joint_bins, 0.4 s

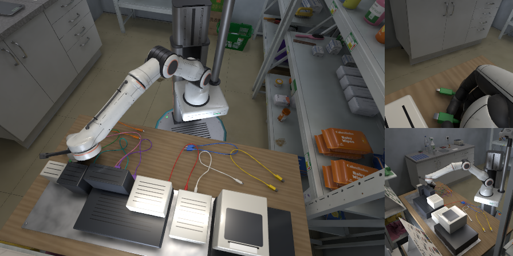R joints 50 43 67 -65 87 115, 400 -654 -2, 16 -36 -92, -98 -19 -9, 2, tips 24 48 155, 26 82 156, 9 62 94, -14 58 84, -30 58 76. Torso joints 343. Base. Camera 866 -269 810, -54 18 -82, 23 97 5

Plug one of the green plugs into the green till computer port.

129 113 135 128 129 119 0 129 133 125 129 123 125 128 129 125 127 129 127 128 129 127 128 128 128 128
